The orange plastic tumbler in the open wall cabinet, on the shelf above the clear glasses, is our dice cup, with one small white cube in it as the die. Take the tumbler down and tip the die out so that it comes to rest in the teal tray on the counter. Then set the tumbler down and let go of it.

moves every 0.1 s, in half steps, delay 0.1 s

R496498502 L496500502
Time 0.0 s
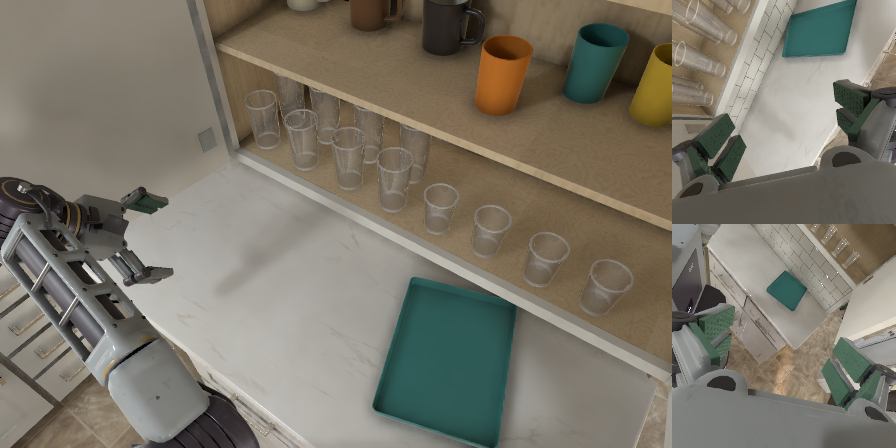C550 R503660181516555582597477496112e439703094 L419662380555574539517536408112e454653292

R496494502 L496496502
R496484502e500486500 L496486502e500488500
R495472503e500474500 L497474504e503474501
R496462505e502462499 L497464504e503462501
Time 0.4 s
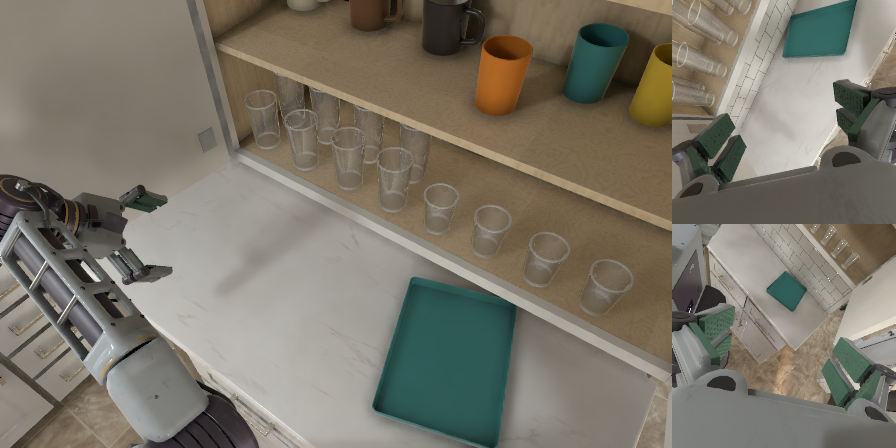C550 R503658181516554582597477496112e439702095 L419660380555574539517536408112e454652292

R497454504e500454500 L495456503e500458500
R496444502e496444505 L496446502e498456501
R496448502e497450504 L496450502e500458500
R496452502e499454503 L496456502e500458500
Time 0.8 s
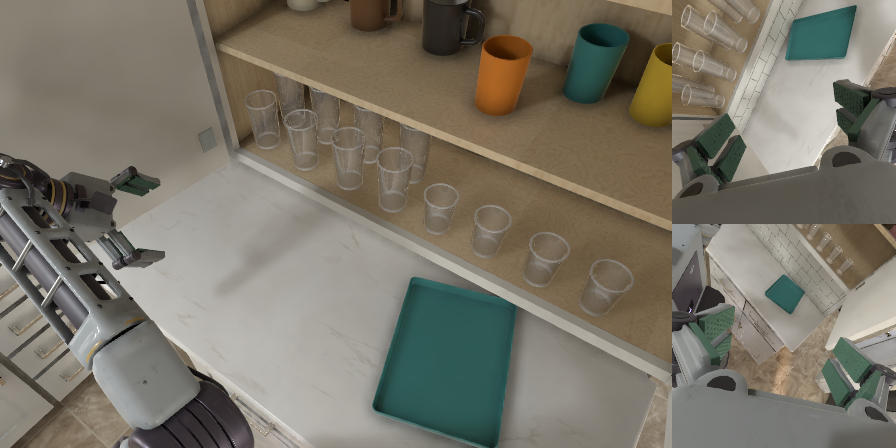C550 R503648181516555582597477496112e438692095 L419649380555574539517536408112e454643293

R496456502e500458500 L496458502e500460500
R496458502e502460499 L497460504e502460499
R496458502e502460499 L497460504e503460501
R496456502e500458500 L496458502e502460499
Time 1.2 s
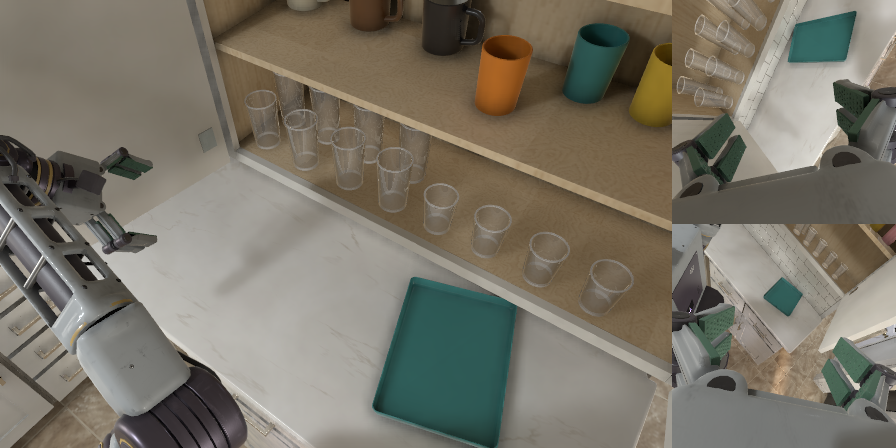C550 R503639181516555582597477496112e438682095 L419640380555574539517536408112e453634293

R497456504e500458500 L496458502e502460499
R497458504e502460499 L496460502e502460499
R496460502e502462499 L496462502e502460499
R496458502e502462499 L496460502e502460499
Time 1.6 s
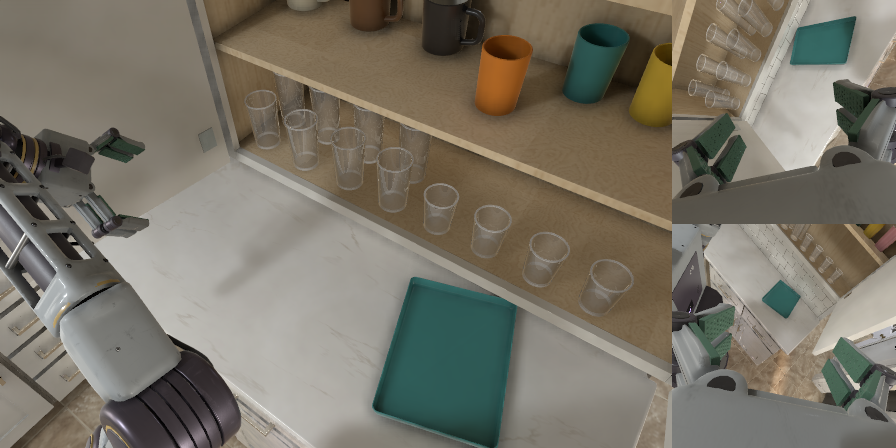C550 R503629181516555582597477496112e438673095 L419631380555574539517536408112e454625293

R496456502e500458500 L496458502e503460501
R496458502e500458500 L495458503e503460501
R495460503e502462499 L496464505e502460499
R496468505e505472497 L496472505e504462498
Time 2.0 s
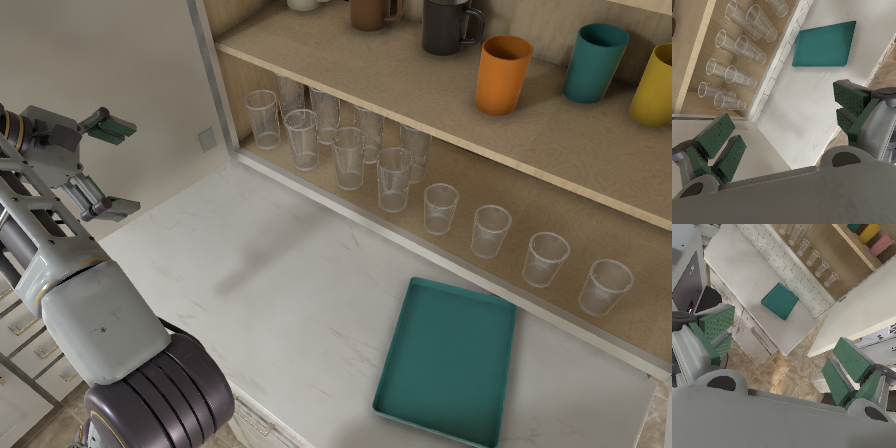C550 R503621181516555582597477496112e438664095 L419622380555574539517536408112e454616293

R497480504e505484497 L496482502e505474497
R496492502
hold
hold
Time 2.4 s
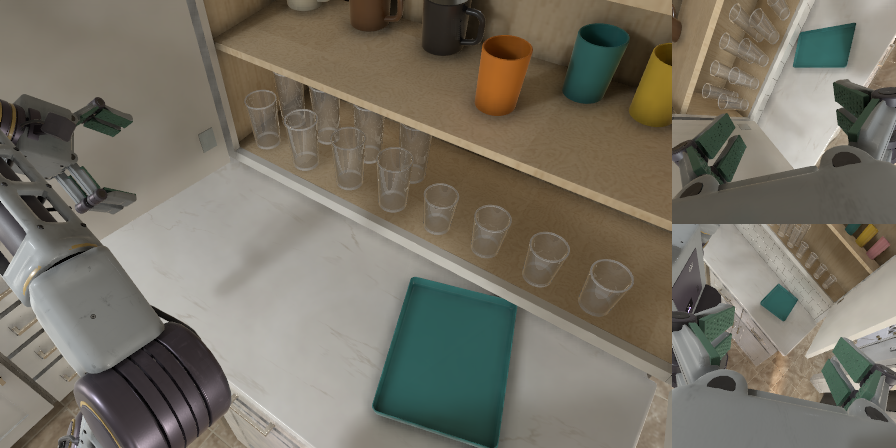C550 R503618181516555582597477496112e439660094 L419619380555574539517536408112e454610292

hold
hold
L507492508500496496475e516508509
L522484511501492493500e528514514
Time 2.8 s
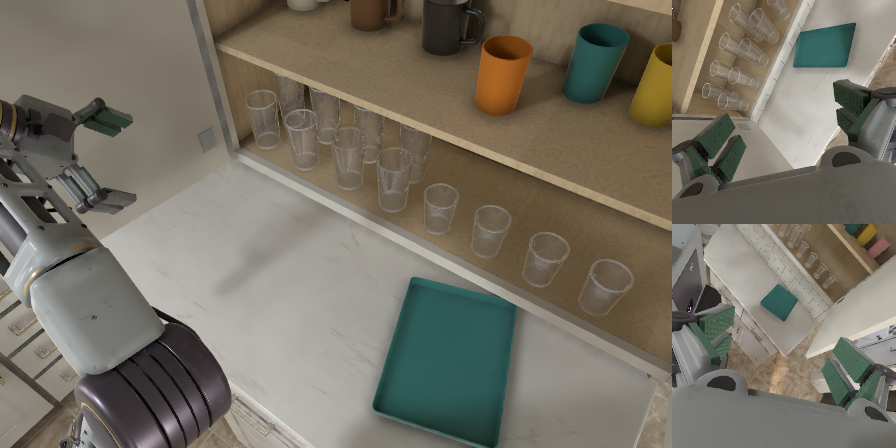C550 R503618181516555582597477496112e439661094 L419619380555574539517536408112e454610292

L540476515502486487500e538522511
L556470519504482482500e543528504
L567464523504478477500e548536501
L571460525504476475500e549540498
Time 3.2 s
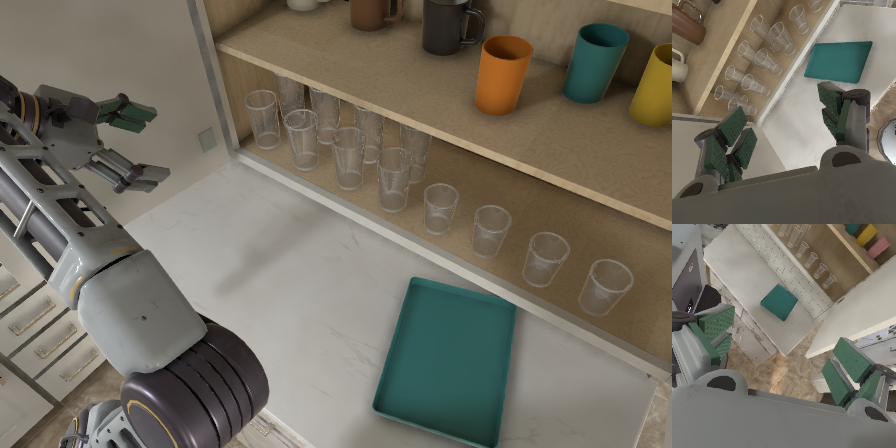C550 R503618181516555582597477496112e439660094 L430614383558567547532534412087e462615295

L572460527504474475500e551544497
L572458527504474475500e547546490
L573460526505474477500
L575462525504474475500e549554494
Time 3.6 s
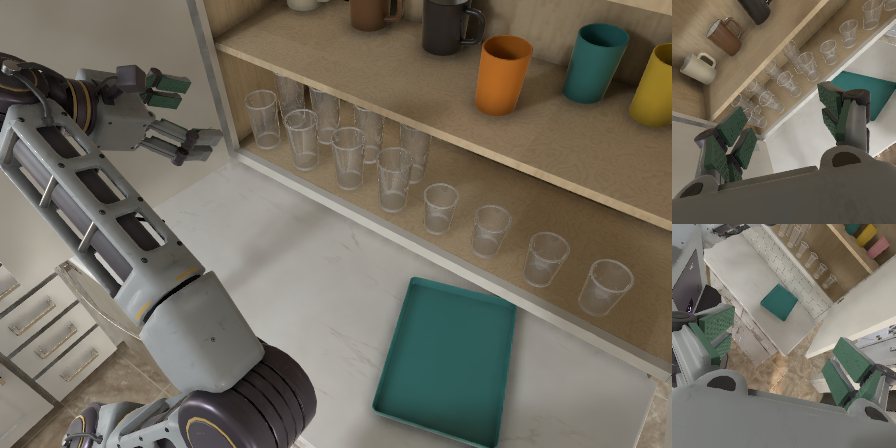C550 R503618181516555582597477496112e439661094 L447605389558555560554529421087e472624294

L579460523506474474500e555564509
L580464522506474474500e557574521
L584468520504474475500e557582528
L586470519505474477500e548580522
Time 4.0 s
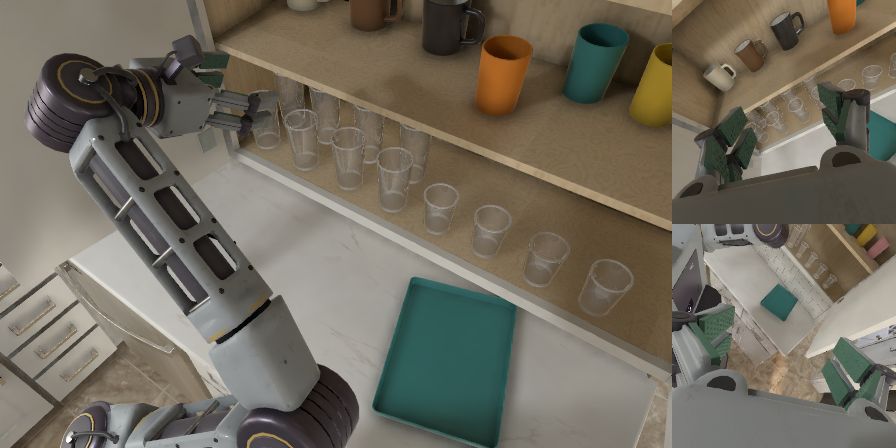C550 R503618181516555582597477496112e439661094 L466597393554542573574519435087e484637296

L590476515505476477500e544584517
L592484507505478477500e541594530
L594496497505480479500e536598533
L596510488505486484500e529598528
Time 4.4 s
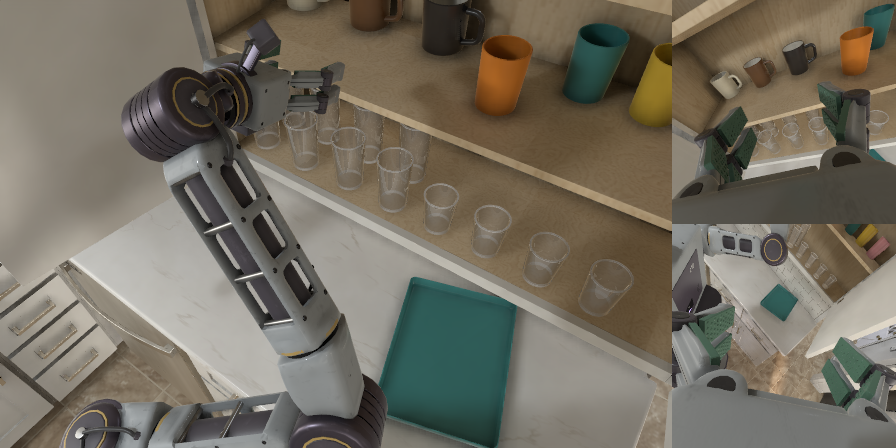C550 R503617181516555582597477496112e439661094 L487593394545532583586507450087e493655301

L595520482505494488500e520586512
L591528480502498492500e514578508
L588532477502504495500e509568500
L587536475501508497500e506564506
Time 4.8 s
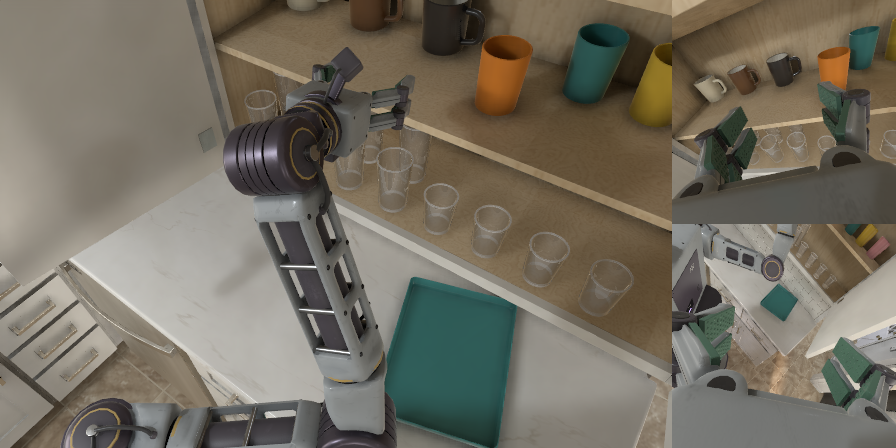C550 R503617181516555582597477496112e439661094 L509599389543526586589501455087e498674305

L586538474499510498500e503560505
L585542476500512500500e501552493
L576538477500512500500e500542491
L564530479500510500500e498540505
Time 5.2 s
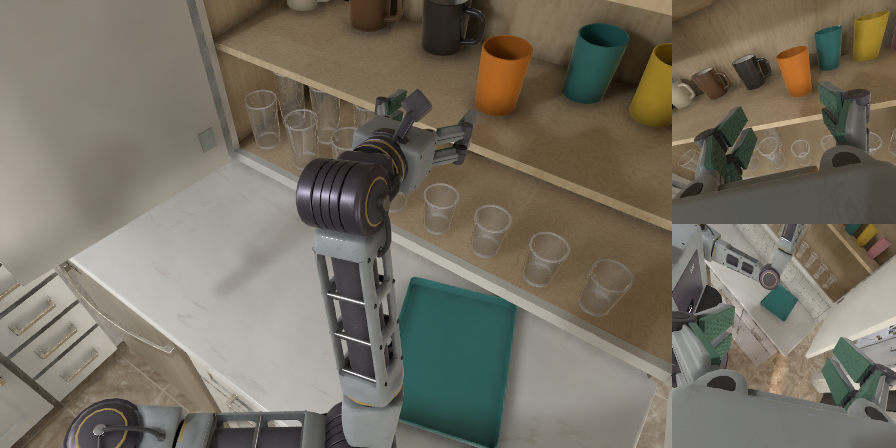C550 R503617181516555582597477496112e439661094 L529608383550526583586500448087e499687305

L545522487500506500500e498532513
L526512493500504500500
L508506498
hold
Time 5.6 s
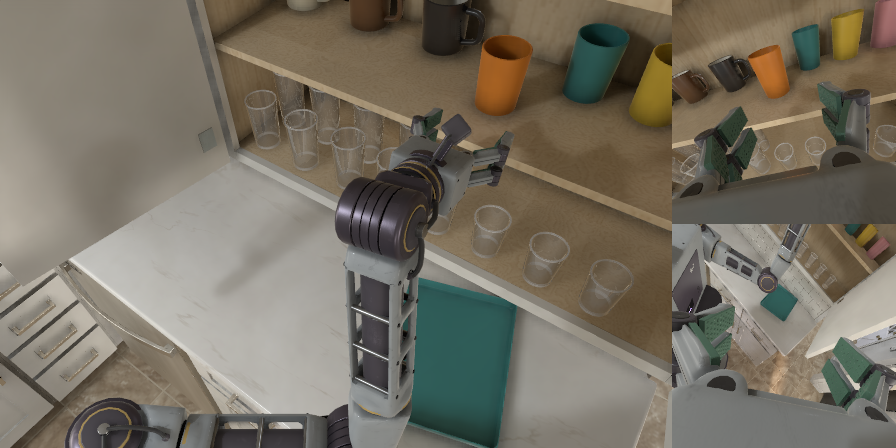C550 R503617181516555582597477496112e439661094 L538613380553526581584500445087e498693306

L496498502
hold
hold
hold
L494496506
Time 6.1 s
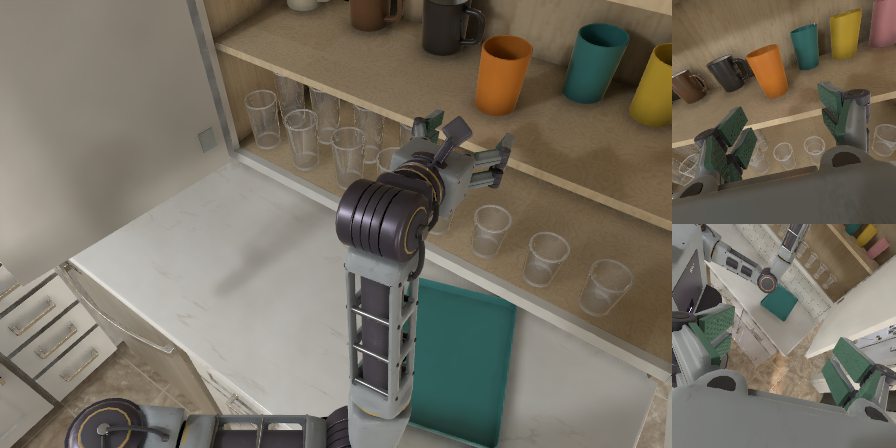C550 R503617181516555582597477496112e439661094 L538613379553526581583500445087e498693306

L492496507
hold
hold
hold
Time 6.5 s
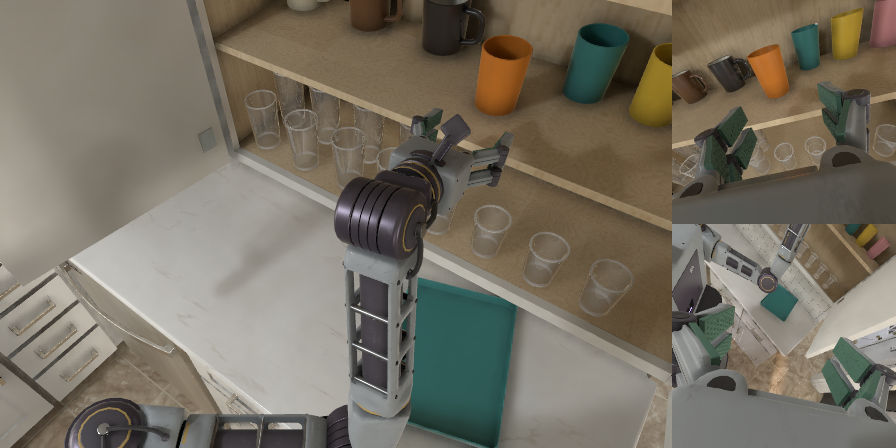C550 R503617181516555582597477496112e439661094 L538613380553526581583500445087e498693306

L502498517
L509498534
L517500552
L523502567499502498500
L528502576
